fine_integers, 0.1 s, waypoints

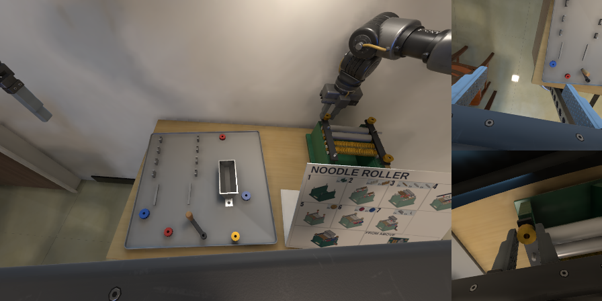R 605 -410 152, 0 0 -100, -17 -98 0, 26. L 420 400 396, 0 0 -100, -17 -98 0, 110. Base. Head -3 56. Camera 121 -4 668, 56 -3 -83, -5 -100 0
60476,-40980,15232,-31277,2739,58,2591,41988,39989,39597,31280,-2730,12,11000,0,0,0,-546,9774

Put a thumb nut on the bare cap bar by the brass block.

60519,-40932,15233,-30166,8705,-26,80,42032,40025,39563,31276,-2730,3,11000,-7,0,5,-683,9774
